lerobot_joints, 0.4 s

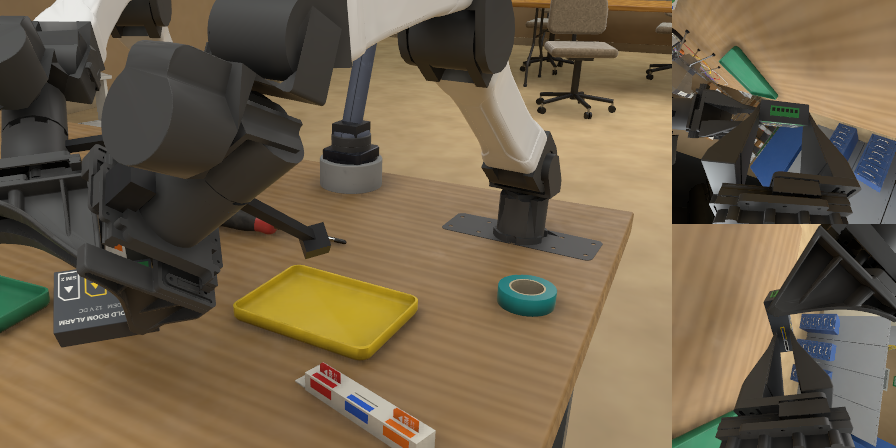R joints 30 46 68 10 73 83, 569 101 115, 54 66 -53, 39 36 84, 16. L joints 4 49 49 58 45 -19, 566 152 96, 23 -73 -65, 62 63 -48, 55. Camera 886 540 350, -78 -50 -37, -54 84 0
{"right_j1.pos": 30.0, "right_j2.pos": 46.1, "right_j3.pos": 67.7, "right_j4.pos": 10.2, "right_j5.pos": 72.5, "right_j6.pos": 82.9, "right_grip.pos": 21, "left_j1.pos": 4.2, "left_j2.pos": 49.2, "left_j3.pos": 49.4, "left_j4.pos": 57.6, "left_j5.pos": 45.1, "left_j6.pos": -19.1, "left_grip.pos": 74}

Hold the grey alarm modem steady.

{"right_j1.pos": 29.3, "right_j2.pos": 43.5, "right_j3.pos": 71.1, "right_j4.pos": 10.1, "right_j5.pos": 72.0, "right_j6.pos": 82.6, "right_grip.pos": 21, "left_j1.pos": 4.2, "left_j2.pos": 49.2, "left_j3.pos": 49.4, "left_j4.pos": 57.6, "left_j5.pos": 45.1, "left_j6.pos": -19.1, "left_grip.pos": 60}
